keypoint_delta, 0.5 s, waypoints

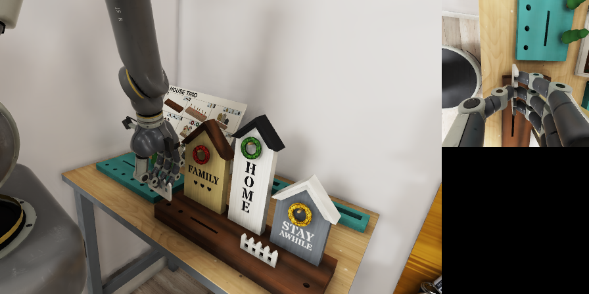R -137 369 654, 5 97 24, 60 -22 77, 0, tips 0 -13 175, 30 10 178, 0 10 178, -30 10 177. Base. Camera 492, 3 38 93, 100 -8 0

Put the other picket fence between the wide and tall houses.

R579507421506496516506493514t500525487i500487495m500484493r500488495 B500500500
